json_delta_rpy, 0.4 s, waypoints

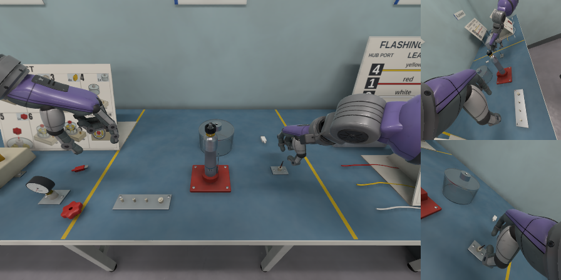R 546 -228 68, 0 0 -100, 99 17 0, 14, tips 17 26 106, 18 66 107, 6 44 73, -10 40 66. L 450 235 203, 0 1 -100, -49 87 0, 32, tips 15 -14 124, 15 -79 126, 6 -44 74, -10 -40 65. Base. Head 0 40. Camera 202 0 420, 77 0 -64, 0 -100 0

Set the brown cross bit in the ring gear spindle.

{"right": {"position": {"x": -0.2, "y": 0.2, "z": -6.3}, "rotation": {"roll": 0.0, "pitch": 0.0, "yaw": -0.2}, "grip": 0.13, "thumb": {"thumb_x": 0.5, "thumb_y": 2.7, "thumb_z": 0.8}, "index": {"index_x": -0.1, "index_y": -0.2, "index_z": 0.6}, "middle": {"middle_x": 0.0, "middle_y": 0.1, "middle_z": 1.0}, "ring": {"ring_x": 0.0, "ring_y": -0.1, "ring_z": 0.8}}, "left": {"position": {"x": -0.1, "y": 0.0, "z": 0.0}, "thumb": {"thumb_x": -0.3, "thumb_y": -0.2, "thumb_z": 0.1}, "index": {"index_x": -0.2, "index_y": -0.1, "index_z": 0.0}, "middle": {"middle_x": 0.0, "middle_y": 0.0, "middle_z": 0.1}, "ring": {"ring_x": 0.0, "ring_y": 0.0, "ring_z": 0.1}}, "head": {"pan": -0.1, "tilt": 0.0}}
